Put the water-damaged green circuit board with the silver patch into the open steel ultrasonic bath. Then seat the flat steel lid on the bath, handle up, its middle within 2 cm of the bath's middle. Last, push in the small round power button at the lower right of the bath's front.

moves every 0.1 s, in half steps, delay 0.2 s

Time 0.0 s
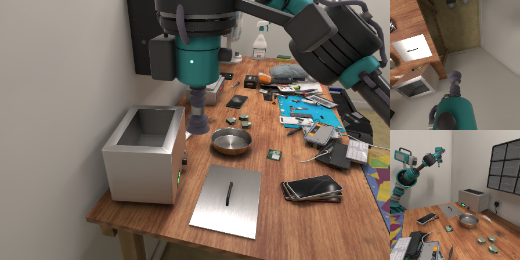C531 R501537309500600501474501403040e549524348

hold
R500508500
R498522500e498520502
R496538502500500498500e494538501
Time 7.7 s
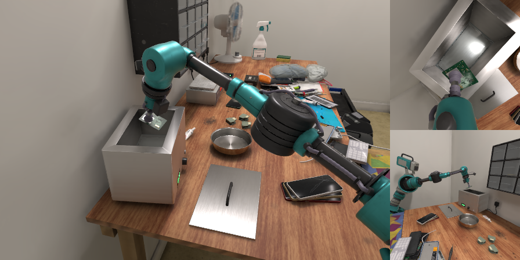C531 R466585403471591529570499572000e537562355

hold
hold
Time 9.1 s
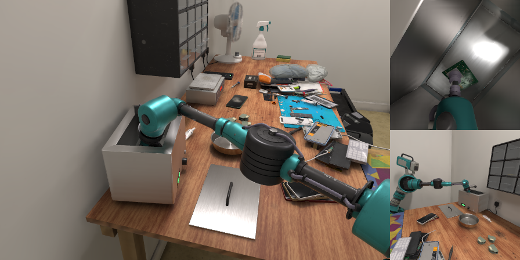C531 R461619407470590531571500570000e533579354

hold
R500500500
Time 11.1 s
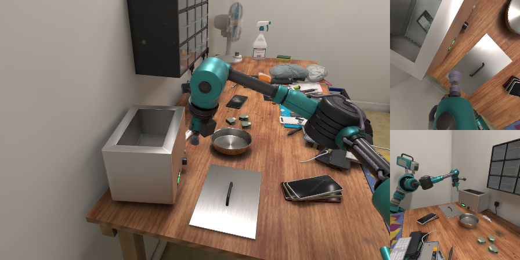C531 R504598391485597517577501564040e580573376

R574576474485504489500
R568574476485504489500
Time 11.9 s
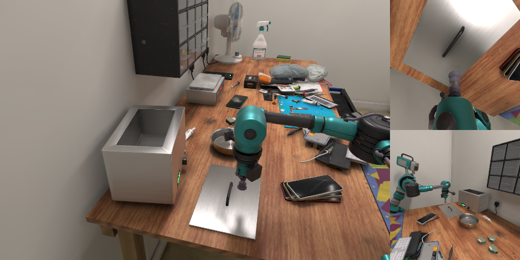C531 R531624381499600501581500559040e601582376

hold
R500530500498500498460
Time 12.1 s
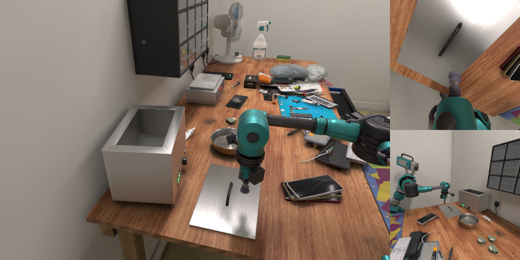C531 R532625380499600501581500559040e602582375

R500558500
R500560500
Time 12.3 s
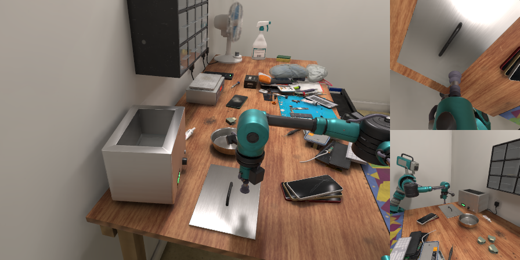C531 R531625380499600500581500559040e602582376

R502548500
R502536500
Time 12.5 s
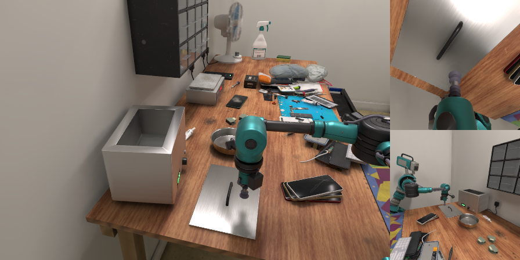C531 R531631380501600500581500559040e601582376

R500524500
R500512500
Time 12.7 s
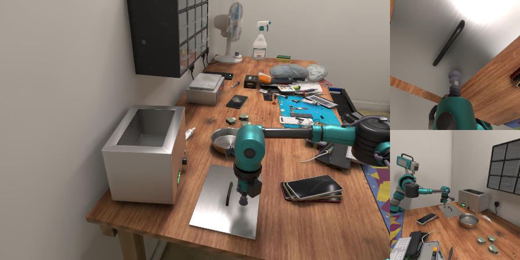C531 R532637380501600500581500559000e601583376

hold
hold
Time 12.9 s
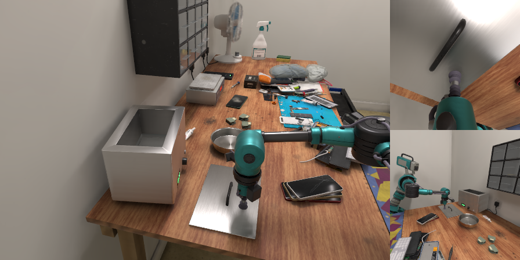C531 R532640380500600500581500559000e601583376

R500484500
R500464500
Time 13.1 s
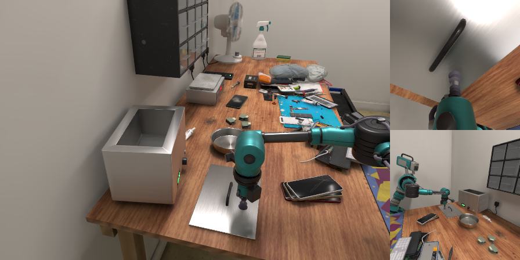C531 R532640380500600500581500559000e601583376

R498444502
R496430502502498502500
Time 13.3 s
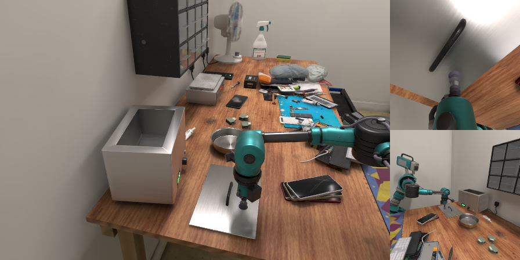C531 R532639380501600500581500559000e601583376

R490414503504496504500
R485402507506496504500
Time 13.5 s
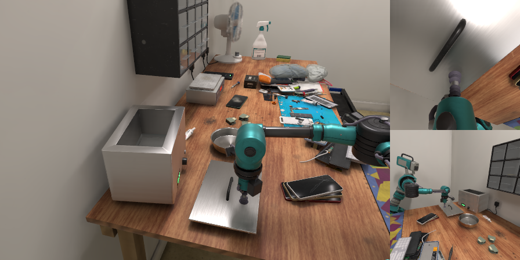C531 R532633381500600499581500559000e601582376

R483396509508494505500
R483394509508494505500
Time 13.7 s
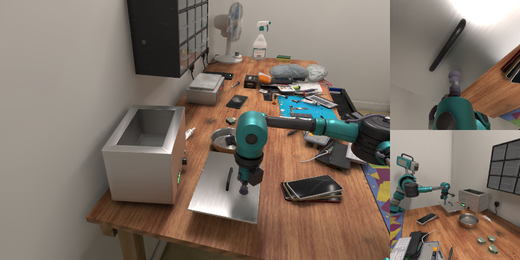C531 R531624381499600501580501560000e601582376

R479394508508494505500
R475398512507494507500
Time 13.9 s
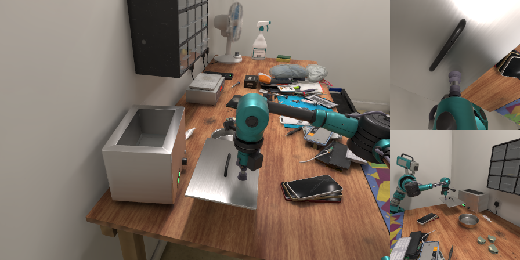C531 R529612382497600503579501561000e599580376

R460406519507494507500
R444416525509494507500
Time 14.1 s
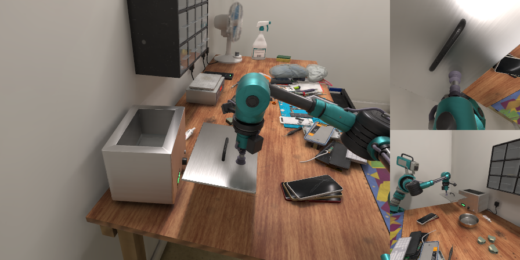C531 R527600383495600506578501563000e595578376

R423438532509494507500e431448490
R410462539509494509500e429446486
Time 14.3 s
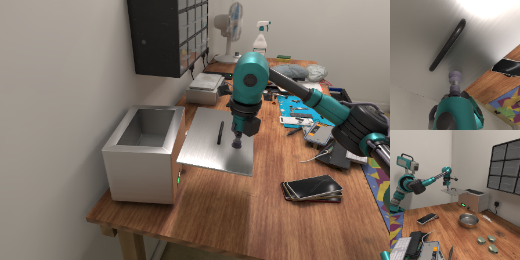C531 R523590385492599508576501565000e589576377

R406482544511494509500e425462482
R404502544509494507500
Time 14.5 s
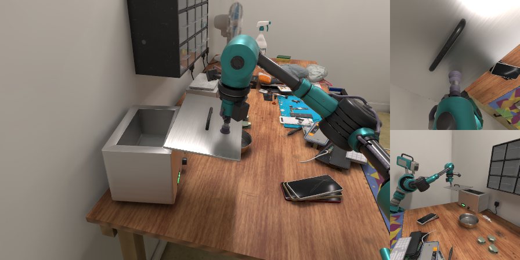C531 R515583388490599510574501567000e580571376

R410508543507496507500
R419508537507496507500
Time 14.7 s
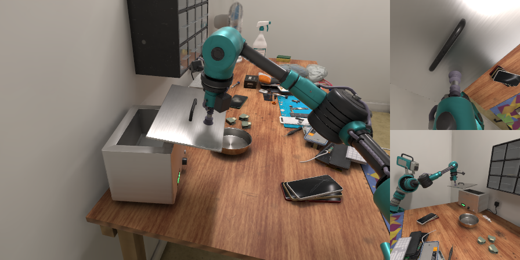C531 R502580394486598513572501569000e567565372

R431508532507496507500
R439506529507498507500
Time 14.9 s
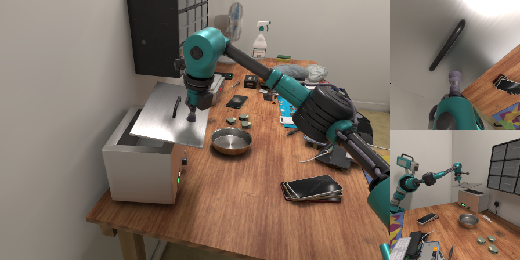C531 R492581398485598514571501570000e558563369

R448506526508498505500
R456504520
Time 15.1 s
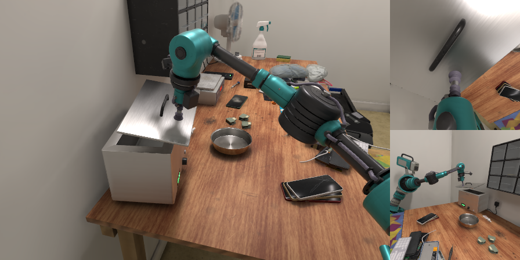C531 R485582401482597516570501571000e550562364

R475504514
R492502505504500502500
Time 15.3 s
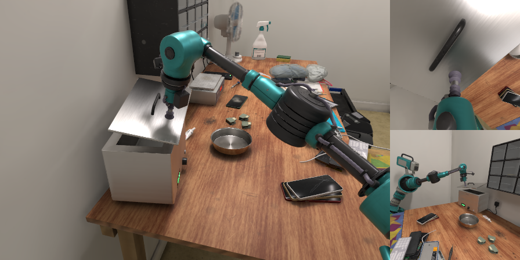C531 R481582403481597517570501572000e547561362

hold
R500500502
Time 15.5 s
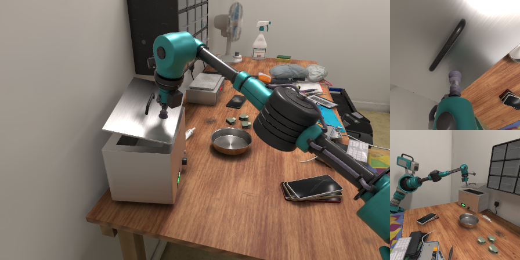C531 R478582404481597517569501572000e540559356

hold
hold
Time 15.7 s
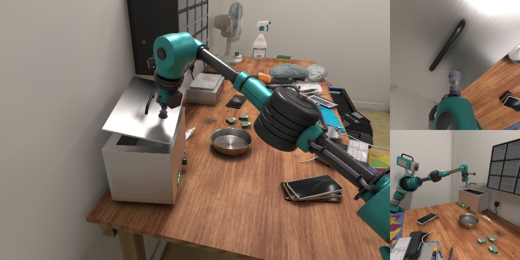C531 R478583405480596518569500572000e541560357

R498514504
R493530507
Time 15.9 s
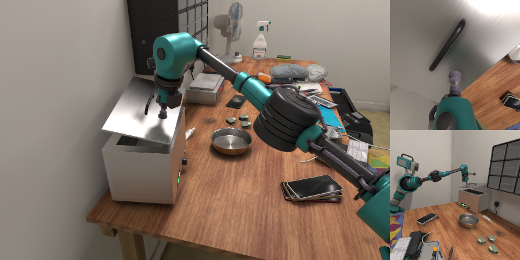C531 R478583405480596518569500572000e541560357

R491536509500500500500
R493532507
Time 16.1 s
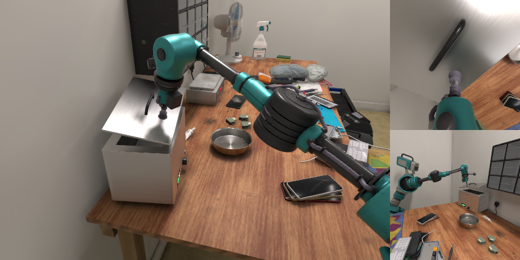C531 R477585405480596518569500572000e540561357

R494526505
R496522506500500500500
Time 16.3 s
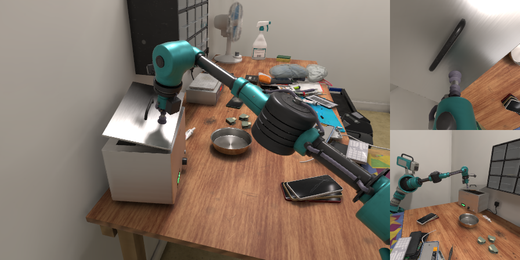C531 R476589406481596518569500572000e539563357

R496518504
R496514504500500500530
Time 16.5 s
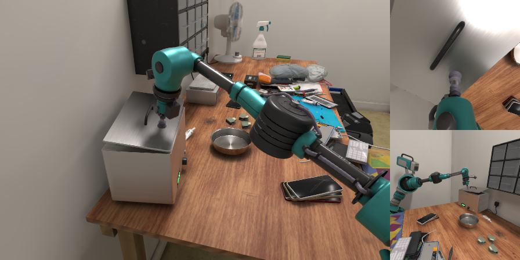C531 R476592407481597518569500572000e538564356

R498508504
R498504502502500500500
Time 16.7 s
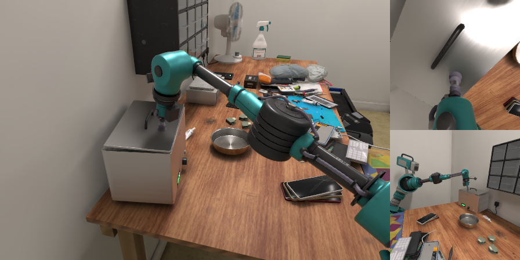C531 R476594407481597517569500572000e538565356

hold
hold
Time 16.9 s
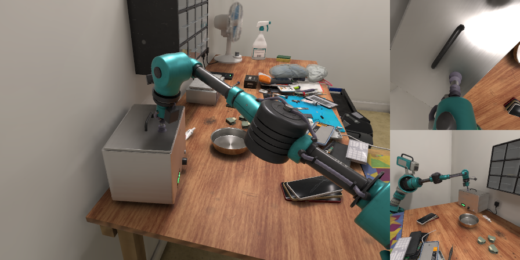C531 R476594407481597517569501572040e536565355

hold
hold
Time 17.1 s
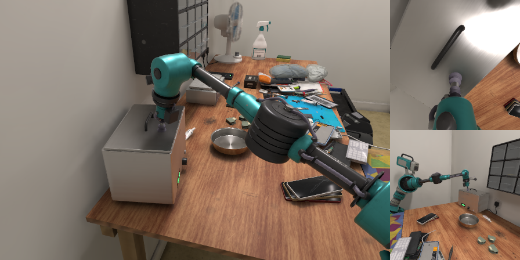C531 R475595407481597518569500572040e537565356

hold
hold
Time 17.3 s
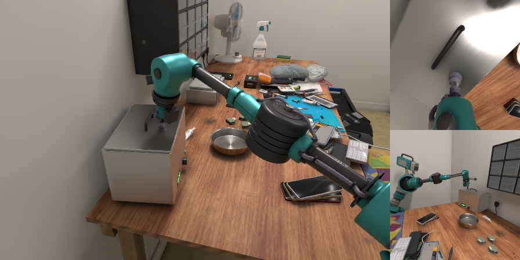C531 R475594407481597518569500572040e537565356

hold
R510486501502500502500
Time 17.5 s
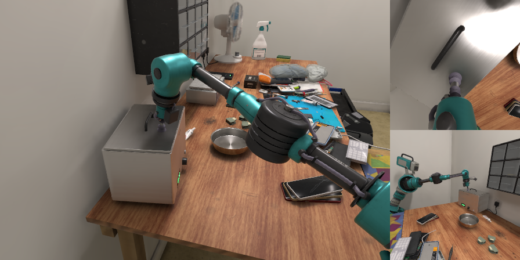C531 R475594407481597518569500572040e537565356

R524472498502500504500
R538470503503498510500
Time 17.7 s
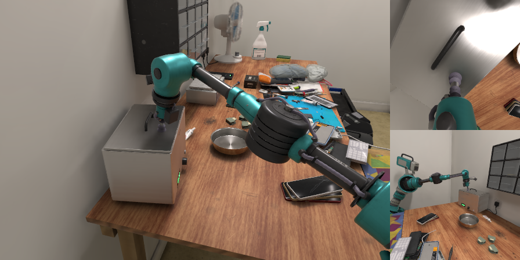C531 R475595407481597518569500572040e537565356

R554484521508498519500
R569502538512498527500
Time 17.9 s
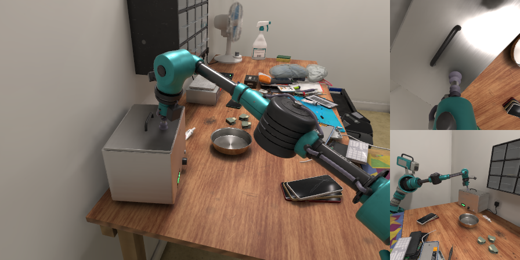C531 R478592407480596519569500572040e544565361

R569516544511496531500
R558526545513496533500
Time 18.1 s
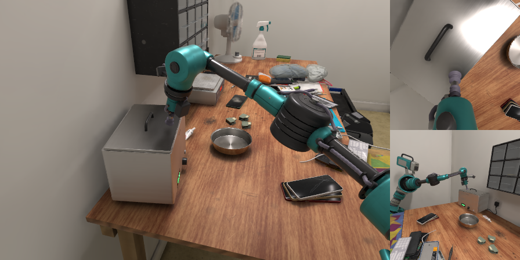C531 R483589409473594522569502573040e555567369

R548542548513496533500
R540558552513496533500
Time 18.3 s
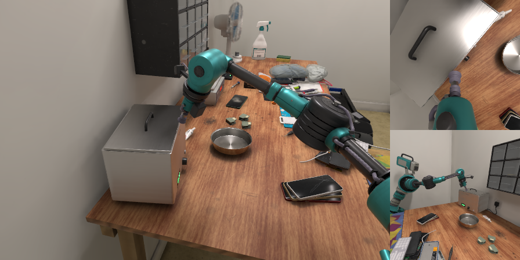C531 R491591414462589526567507574040e569572374

R529570555513496531500
R523576554513496531500
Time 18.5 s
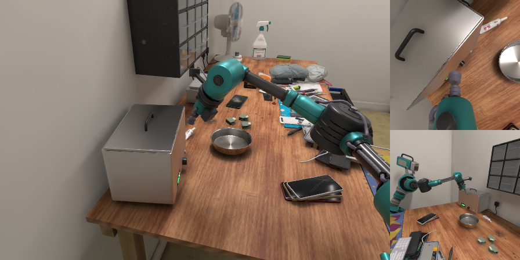C531 R498597421448580531564512576040e584579377

R518582552513496533500
R512584547513496531500
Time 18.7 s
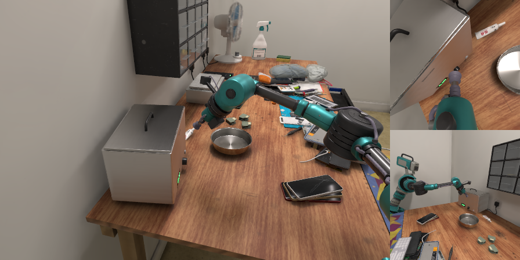C531 R500603425441574533562515577040e588580377

R503580540510498525500
R497576530507500517500
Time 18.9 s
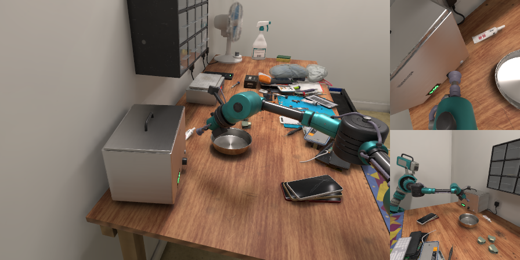C531 R502614432430562536558520579040e593585377

R490570519505502506500
R489556509
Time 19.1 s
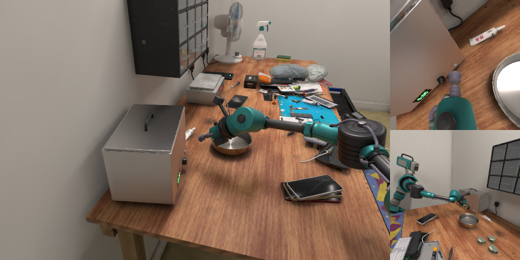C531 R502623436425555537556522580040e592588377

R492532501
hold
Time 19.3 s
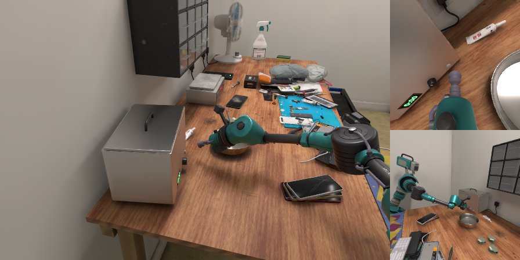C531 R501630438425553538556522580040e589592376

hold
hold
